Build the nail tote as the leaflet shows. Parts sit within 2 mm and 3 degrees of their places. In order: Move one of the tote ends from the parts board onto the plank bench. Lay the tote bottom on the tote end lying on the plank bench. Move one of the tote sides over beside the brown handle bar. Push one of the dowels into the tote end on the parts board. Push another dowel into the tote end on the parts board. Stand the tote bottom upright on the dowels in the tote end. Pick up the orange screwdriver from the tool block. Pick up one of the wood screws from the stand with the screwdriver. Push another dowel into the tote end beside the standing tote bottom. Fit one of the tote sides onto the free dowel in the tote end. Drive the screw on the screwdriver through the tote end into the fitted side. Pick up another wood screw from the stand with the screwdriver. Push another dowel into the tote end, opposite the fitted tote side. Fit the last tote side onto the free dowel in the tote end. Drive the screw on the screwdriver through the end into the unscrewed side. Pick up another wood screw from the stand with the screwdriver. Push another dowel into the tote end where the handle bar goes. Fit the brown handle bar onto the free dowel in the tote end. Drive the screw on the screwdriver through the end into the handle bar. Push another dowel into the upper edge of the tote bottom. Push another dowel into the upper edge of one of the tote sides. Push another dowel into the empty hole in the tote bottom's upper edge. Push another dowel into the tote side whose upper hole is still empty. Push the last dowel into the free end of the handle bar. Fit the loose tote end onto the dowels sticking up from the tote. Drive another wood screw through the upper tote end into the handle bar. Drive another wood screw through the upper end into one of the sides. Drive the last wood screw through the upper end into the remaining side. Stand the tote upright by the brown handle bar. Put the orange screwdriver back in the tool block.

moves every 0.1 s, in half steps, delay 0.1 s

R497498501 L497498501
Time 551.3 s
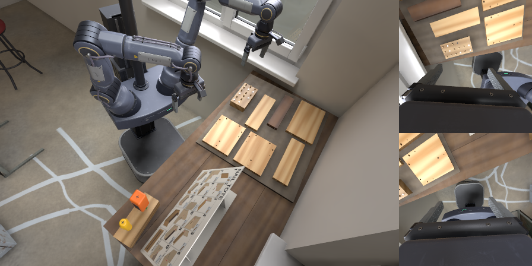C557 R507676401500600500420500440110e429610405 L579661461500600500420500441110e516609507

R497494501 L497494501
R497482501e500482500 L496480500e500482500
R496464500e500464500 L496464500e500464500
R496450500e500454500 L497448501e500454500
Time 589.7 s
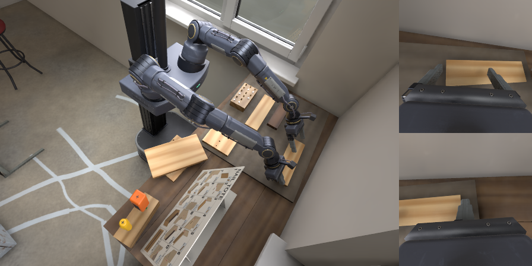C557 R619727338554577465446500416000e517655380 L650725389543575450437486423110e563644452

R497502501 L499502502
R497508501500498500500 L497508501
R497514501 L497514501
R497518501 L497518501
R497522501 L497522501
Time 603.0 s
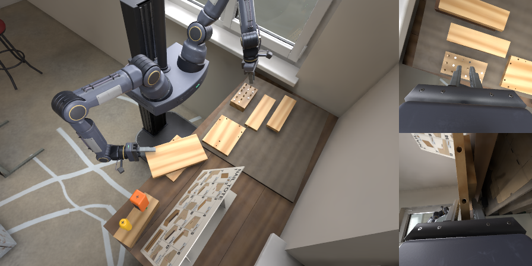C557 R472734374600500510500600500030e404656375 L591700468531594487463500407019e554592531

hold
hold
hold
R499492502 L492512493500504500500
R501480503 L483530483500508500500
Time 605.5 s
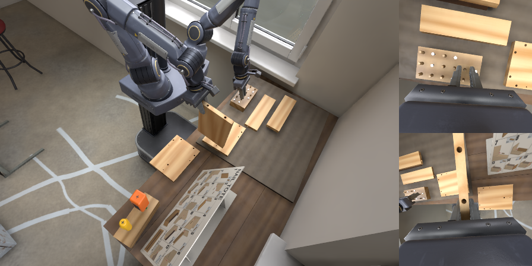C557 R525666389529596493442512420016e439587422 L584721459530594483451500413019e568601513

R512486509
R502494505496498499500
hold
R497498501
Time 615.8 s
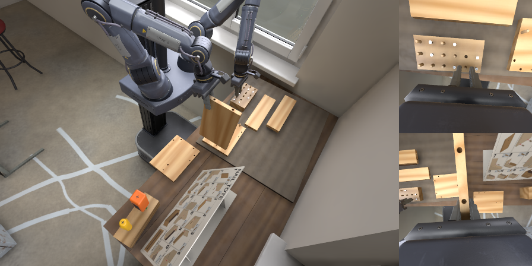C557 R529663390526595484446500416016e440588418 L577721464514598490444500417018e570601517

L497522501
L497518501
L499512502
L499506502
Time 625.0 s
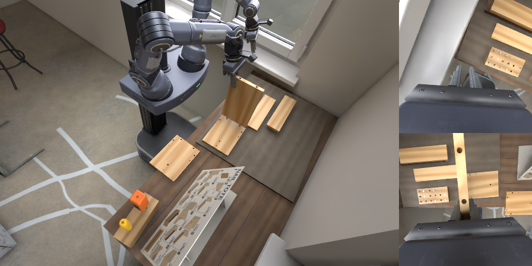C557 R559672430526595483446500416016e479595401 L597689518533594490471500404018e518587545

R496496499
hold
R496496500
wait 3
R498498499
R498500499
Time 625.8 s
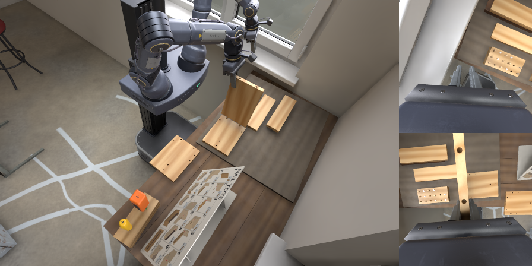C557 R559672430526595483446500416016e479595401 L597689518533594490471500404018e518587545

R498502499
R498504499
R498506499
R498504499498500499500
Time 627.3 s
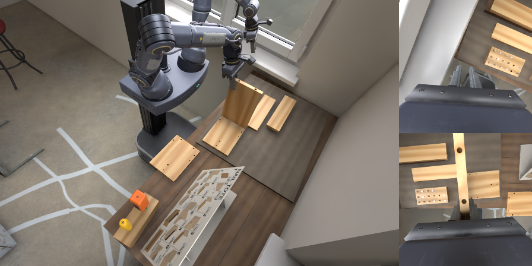C557 R559676430526595483446500416016e481597400 L596689519533594490471500404018e518587546

R499536497
R499540497
R500540496
R500540496
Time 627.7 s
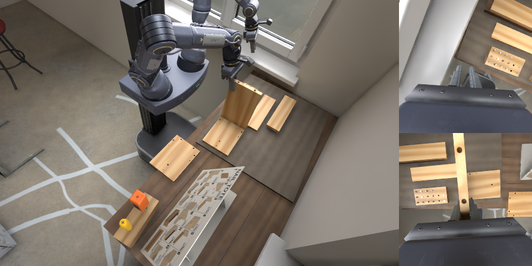C557 R559678431527595482446500416016e482597400 L596689519533594490471500404018e518587546

R498536495
R498530495
R497518497
R497508497
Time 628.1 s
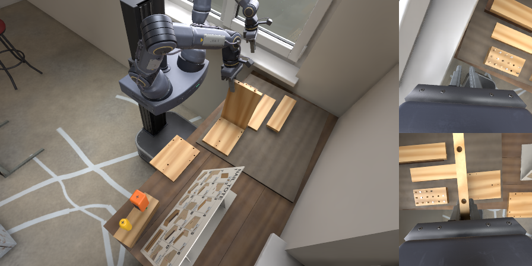C557 R559679430527594482446500416016e482597400 L596689519533594490471500404018e518587545

R499498497
R499492497
R496490499
hold
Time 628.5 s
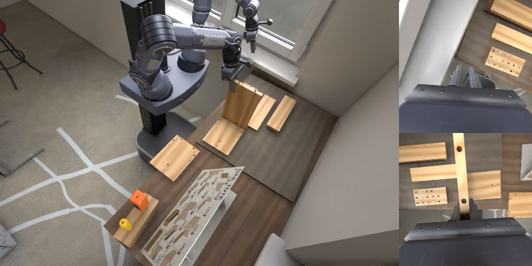C557 R559679430527595483446500416016e481597400 L597689518533594490471500404018e518588546

hold
hold
hold
hold
hold
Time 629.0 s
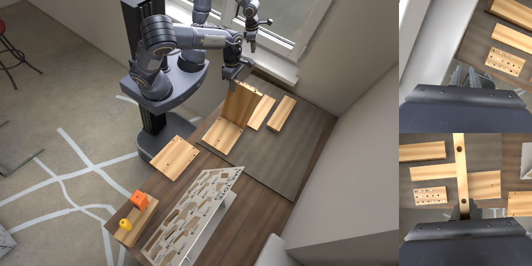C557 R559678430525595483446500416016e481597400 L597689518533594490471500404018e518588546

hold
R498492499
R498486499
R501482498498506499500
R504480495496512499500
R510486489496522499500
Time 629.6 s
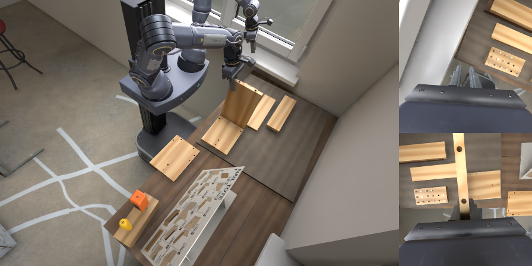C557 R559676430525595483444500417016e481597400 L596689518533594490471500404018e518588546

R514490486497530497500
R517494483497536497500
R517494483497536497500
R517496483497534497500
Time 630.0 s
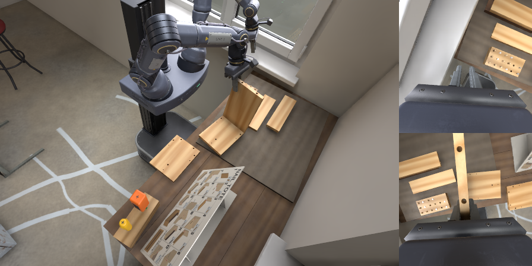C557 R562675427521595478429500430016e485597402 L597689518533594490471500404018e518588546

R516496485499534497500e531510503
R517496483498536499500e533512504
R517496483498538499500e533510510
R517496483496536499500
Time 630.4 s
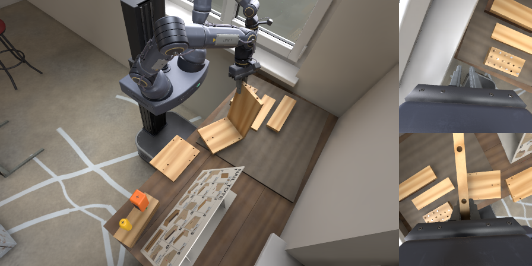C557 R566675424516595474415500448016e491599403 L596689518533594490471500404018e518587546

R516496485496536499500
R514496484496536499500
R514496484496534499500
R513498488498530499500
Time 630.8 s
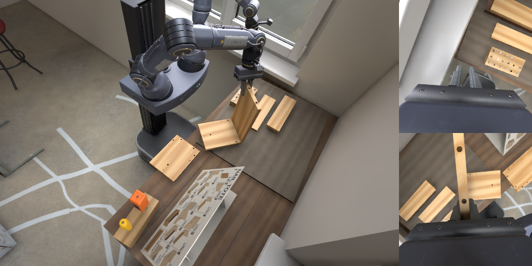C557 R570675420507595470403500476016e497601406 L597689519533594490471500404018e518587546

R510502489498524499500
R505506493497514501500
R500510496
R496508500
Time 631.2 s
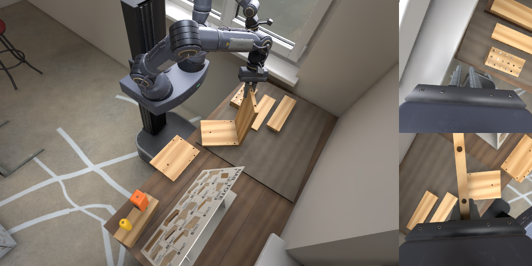C557 R573676418503595469400501492016e501603407 L597689518533594490471500404018e518587546

R496504500497500501500
hold
hold
hold
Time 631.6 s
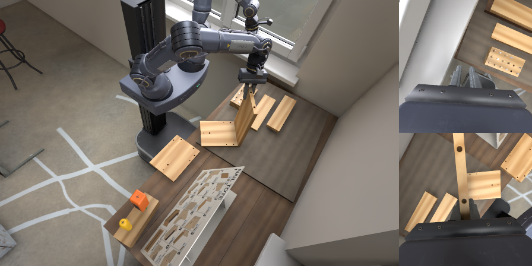C557 R573678418502595469400500494016e502603407 L597689518533594490471500404018e518587546

R496498500
R496504499500500500522
hold
hold
hold
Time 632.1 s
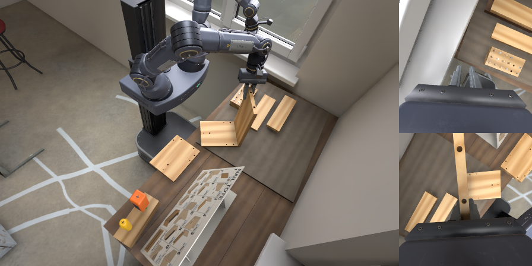C557 R573678418502595469400500494016e502603407 L596689519533594490471500404018e518587546

hold
hold
R497496503
R498484506
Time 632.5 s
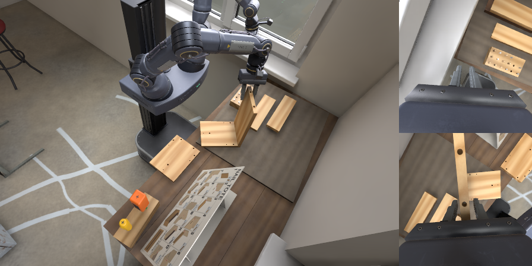C557 R573679418502595469400500494038e502603407 L597689518533594490471500404018e518587546

R496468511
R496444518
R494426521
R488420510502494501500e482486504
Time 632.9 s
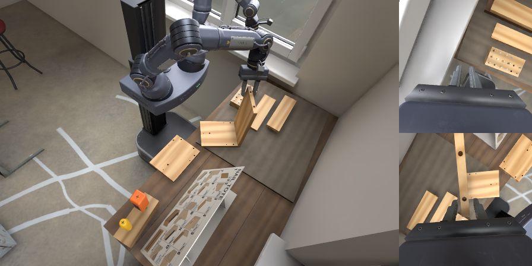C557 R573675419502595469400500494038e501602409 L597689518533594490471500404018e518587546

R477426492503484503500
R458440457505470508500
R442454427508456512500
R430464408510448512500
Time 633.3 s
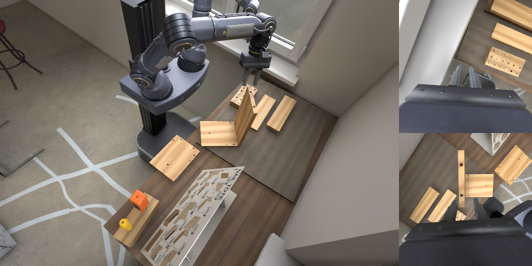C557 R569658418503596471402497483038e494598407 L597689519533594490471500404018e518587546

R427474405510446512500
R427484405510444512500
R425492402510444514500e419498470
R425502404510444514500e428502475
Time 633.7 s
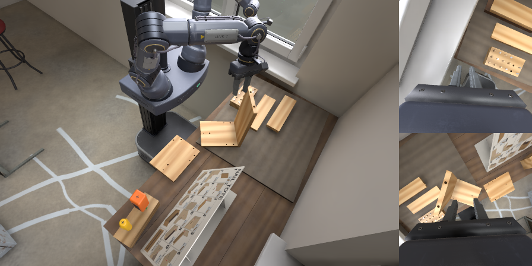C557 R555653399504598480416492447038e475595399 L596689518533594490471500404018e518587546

R422510405510444514500e432502483
R421516409508444512500e440500490
R421520409508444512500
R421522409508444512500
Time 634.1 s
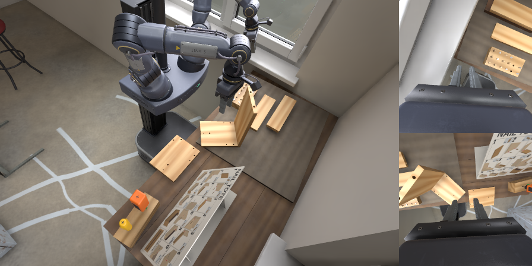C557 R539654379501599487444490418038e461595395 L596689518533594490471500404018e518587546

R419522408509444510500
R418522410507444509500
R418518410506444507500
R416516409506444507500
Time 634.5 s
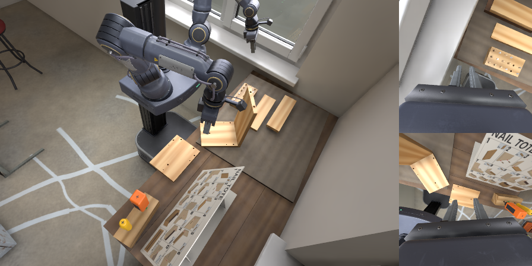C557 R523659360498600494481494402038e452596394 L596689518533594490471500404018e518587546

R416514411507442505500
R413512412505442504500e473518479
R411510412504440501526
R412510414504442500500
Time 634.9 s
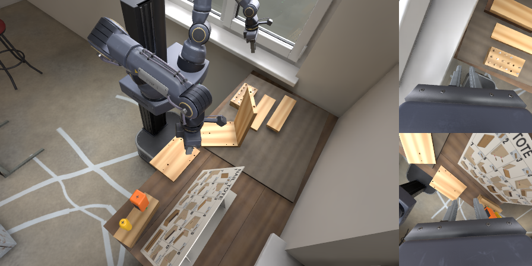C557 R506663341496600498521499402038e447599391 L596689518533594490471500404018e518587546

R412512414504440500500
R410516415503440499500
R411520418501440498500
R410522420501442498500
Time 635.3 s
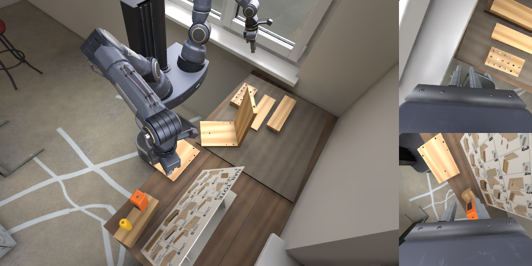C557 R490665325498600500554501416044e442604386 L596689518533594490471500404018e518587546

R416524426501446498500
R430532440501456498500
R453538461499468497500
R478532483e484522486
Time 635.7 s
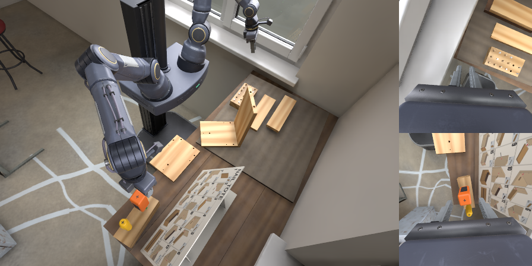C557 R471671308500600501584501446064e438612378 L596689518533594490471500404018e518587546

R492522497
R499510502
R501504503
hold
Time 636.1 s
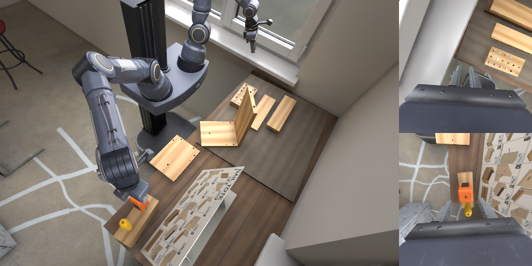C557 R468676305500600500588500452064e436615376 L596689518533594490471500404018e518588546

hold
R499496502500498500500
hold
R500504504
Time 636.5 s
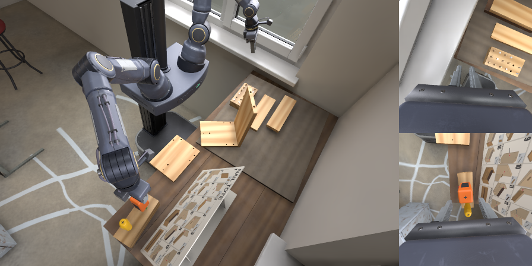C557 R468677305500600500588500452064e436615376 L596689518533594490471500404018e518587546

R502516505
R500532504
R499548502
R499562504
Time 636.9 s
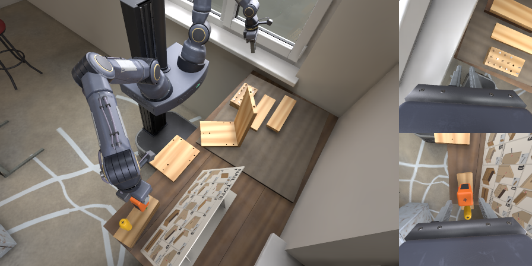C557 R469680305500600500588500452064e436616376 L596689518533594490471500404018e518587546

R499568502
R499568502
R499568502
R499558504
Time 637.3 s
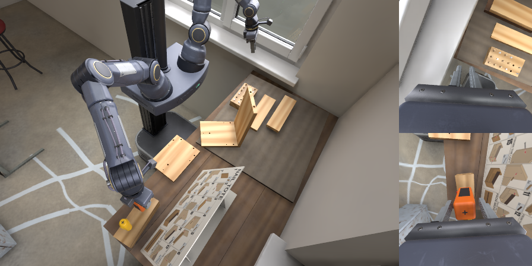C557 R469696305500600500588500452064e435619374 L596689518533594490471500404018e518587546

R499540504
R499522502
R499510502
R499506502
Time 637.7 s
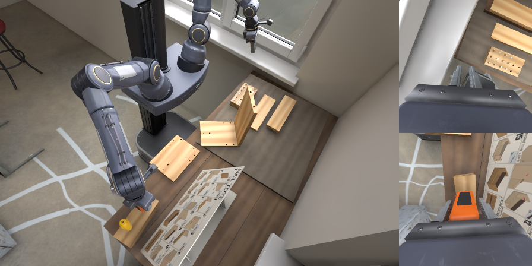C557 R469704305500600500588500452064e434622372 L596689518533594490471500404018e518587546

hold
hold
R499496502500500500460
R499496504500500500460
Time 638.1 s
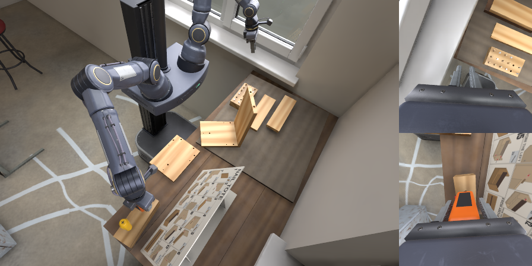C557 R469704305500600500588500452064e434622371 L596689518533594490471500404018e518587546

R499498504500500500460
hold
R499498502500500500460
R499498502499500502490
